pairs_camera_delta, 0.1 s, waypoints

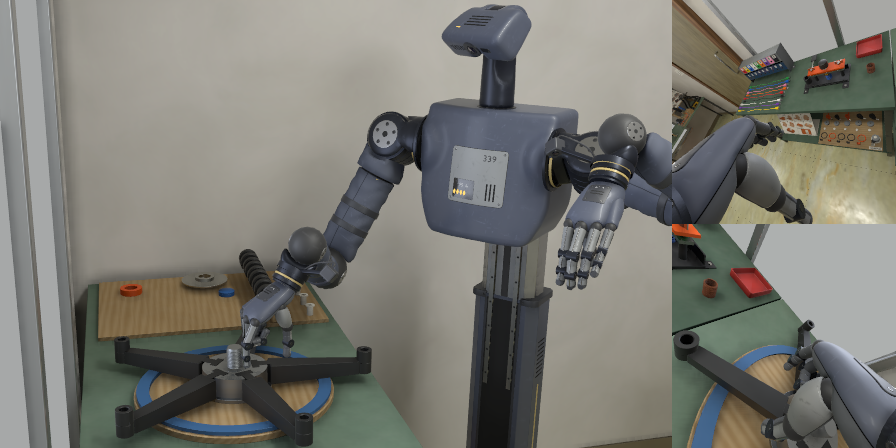R -130 248 1597, 0 97 25, -82 15 -56, 49, tips 15 3 124, 15 89 125, 6 43 74, -10 40 66, -21 39 60. L 375 70 1316, -2 96 27, 57 -21 79, 96, tips 15 12 123, 21 -106 124, 4 -106 125, -13 -107 122, -28 -104 102. Base. Camera 796, 2 -96 -27

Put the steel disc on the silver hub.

R: position x=-17 y=-22 z=+55 rotation rx=+0.0 ry=+3.4 rz=+0.9 grip=-13 thumb thumb_x=+0 thumb_y=+10 thumb_z=-13 index index_x=+0 index_y=-10 index_z=-16 middle middle_x=+0 middle_y=+0 middle_z=+0 ring ring_x=+0 ring_y=+0 ring_z=+0 little little_x=+0 little_y=+0 little_z=+0 | L: position x=+0 y=-1 z=+0 rotation rx=-0.1 ry=+0.0 rz=-0.1 thumb thumb_x=+0 thumb_y=+0 thumb_z=+0 | base forward=+0 left=+0 turn_left=+0.0
